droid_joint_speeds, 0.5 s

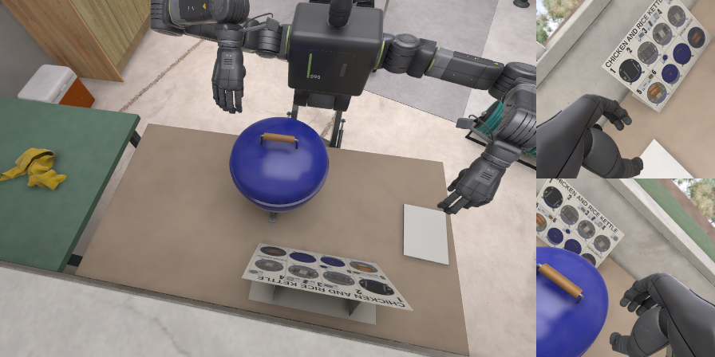R joints 144 64 -93 123 101 -92 55, 364 -239 426, -2 -1 -100, 100 8 -2, 40, tips 15 20 124, 21 74 125, 4 74 125, -12 74 122, -28 77 109. L joints 103 75 -79 101 93 -71 5, 493 369 302, 0 -1 -100, -93 37 0, 49, tips 15 -15 125, 24 -79 126, 6 -79 126, -10 -40 66, -21 -39 60. Torso joints 244. Base. Camera 858 -40 973, -44 -12 -89, -20 98 -3

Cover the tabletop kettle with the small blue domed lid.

done
